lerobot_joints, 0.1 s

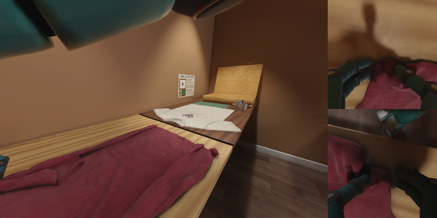R joints 108 -15 -94 86 -93 71 151, 171 211 25, 7 -4 -100, -88 46 -8, 41, tips 0 -30 145, 12 28 146, -12 28 146. L joints 63 89 -80 92 -81 55 -29, 423 478 24, 8 -8 -99, 73 -68 11, 41, tips 0 30 145, 12 -28 146, -12 -28 146. Torso joints 480. Base. Head 0 14. Camera 201 0 286, 97 0 -24, 0 -100 0
{"right_j1.pos": 107.6, "right_j2.pos": -14.8, "right_j3.pos": -94.1, "right_j4.pos": 86.5, "right_j5.pos": -93.2, "right_j6.pos": 71.3, "right_j7.pos": 151.2, "right_grip.pos": 32, "right_thumb_x.pos": 0.0, "right_thumb_y.pos": -29.5, "right_thumb_z.pos": 145.3, "right_index_x.pos": 11.5, "right_index_y.pos": 28.3, "right_index_z.pos": 146.3, "right_middle_x.pos": -11.5, "right_middle_y.pos": 28.2, "right_middle_z.pos": 146.4, "left_j1.pos": 62.5, "left_j2.pos": 89.3, "left_j3.pos": -80.1, "left_j4.pos": 92.2, "left_j5.pos": -80.9, "left_j6.pos": 54.8, "left_j7.pos": -28.8, "left_grip.pos": 32, "left_thumb_x.pos": 0.0, "left_thumb_y.pos": 29.9, "left_thumb_z.pos": 145.3, "left_index_x.pos": 11.5, "left_index_y.pos": -28.0, "left_index_z.pos": 146.3, "left_middle_x.pos": -11.5, "left_middle_y.pos": -28.0, "left_middle_z.pos": 146.5, "t1.pos": 480.3, "forward.pos": 0.0, "left.pos": 0.0, "turn_left.pos": 0.0, "pan.pos": 0.1, "tilt.pos": 14.0}

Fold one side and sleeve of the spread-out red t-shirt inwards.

{"right_j1.pos": 107.5, "right_j2.pos": -15.1, "right_j3.pos": -94.0, "right_j4.pos": 86.4, "right_j5.pos": -93.2, "right_j6.pos": 71.1, "right_j7.pos": 151.4, "right_grip.pos": 32, "right_thumb_x.pos": 0.0, "right_thumb_y.pos": -29.8, "right_thumb_z.pos": 145.1, "right_index_x.pos": 11.5, "right_index_y.pos": 28.5, "right_index_z.pos": 146.3, "right_middle_x.pos": -11.5, "right_middle_y.pos": 28.3, "right_middle_z.pos": 146.3, "left_j1.pos": 62.5, "left_j2.pos": 89.5, "left_j3.pos": -80.2, "left_j4.pos": 92.3, "left_j5.pos": -81.0, "left_j6.pos": 55.0, "left_j7.pos": -28.8, "left_grip.pos": 32, "left_thumb_x.pos": 0.0, "left_thumb_y.pos": 29.6, "left_thumb_z.pos": 145.3, "left_index_x.pos": 11.5, "left_index_y.pos": -28.1, "left_index_z.pos": 146.2, "left_middle_x.pos": -11.5, "left_middle_y.pos": -28.1, "left_middle_z.pos": 146.5, "t1.pos": 480.3, "forward.pos": 0.0, "left.pos": 0.1, "turn_left.pos": 0.0, "pan.pos": 0.1, "tilt.pos": 13.8}
